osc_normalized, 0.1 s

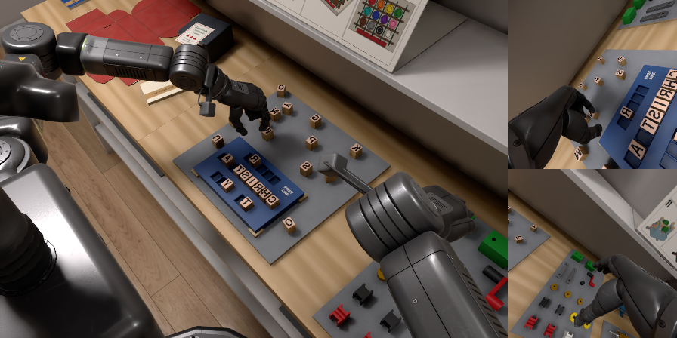R 434 -210 1032, 0 0 -100, 100 0 0, 96, tips 15 -12 123, 21 106 124, 4 106 125, -13 107 122, -28 104 102. L 489 253 856, -1 -1 -100, -89 46 1, 14, tips 15 -26 124, 15 -68 125, 6 -44 72, -10 -40 66, -21 -39 58. Base. Camera 115 -338 1612, 32 52 -79, 77 -63 -11

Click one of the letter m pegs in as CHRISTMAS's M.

[0.000, 0.000, 0.000, 0.000, 0.000, 0.000, -1.00, 0.000, 0.000, 0.000, 0.000, 0.000, 0.000, 0.000, 0.000, 0.000, 0.000, 0.000, 0.000, 0.000, 0.000, 0.000, 0.061, 0.006, -0.008, 0.000, 0.001, 0.199, 0.70, 0.000, 0.000, 0.000, 0.000, 0.000, 0.000, 0.000, 0.000, 0.000, 0.000, 0.000, 0.000, 0.000, 0.000, 0.000, 0.000, 0.000, 0.000]
